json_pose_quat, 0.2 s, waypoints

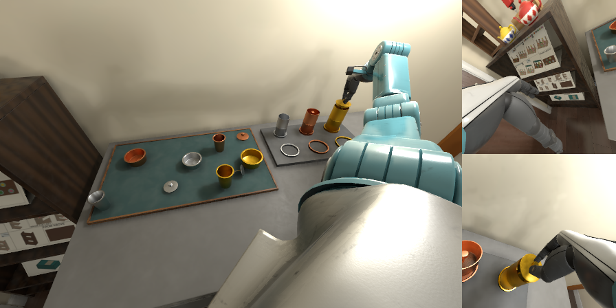R 184 -883 967, 0 0 -100, 42 -91 0, 1, tips 16 37 124, 16 60 125, 7 45 63. L 516 257 1015, 0 0 -100, -100 0 0, 96, tips 15 12 123, 21 -106 124, 4 -106 125. Base. Head -52 45. Camera 132 -64 1329, 44 -55 -71, -79 -62 0
{"right": {"position": [0.184, -0.883, 0.967], "rotation": [0.002, 0.976, 0.216, 0.001], "gripper": 0.001, "thumb": [0.016, 0.037, 0.124], "index": [0.016, 0.060, 0.125], "middle": [0.007, 0.045, 0.063]}, "left": {"position": [0.516, 0.257, 1.015], "rotation": [0.000, 0.707, -0.707, 0.000], "gripper": 0.096, "thumb": [0.015, 0.012, 0.123], "index": [0.021, -0.106, 0.124], "middle": [0.004, -0.106, 0.125]}, "base": [0.000, 0.000, 0.000], "head": [-0.904, 0.787]}

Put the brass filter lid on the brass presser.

{"right": {"position": [0.184, -0.883, 0.963], "gripper": 0.000, "thumb": [0.017, 0.049, 0.120], "index": [0.017, 0.049, 0.121], "middle": [0.007, 0.044, 0.063]}, "head": [-0.903, 0.786]}
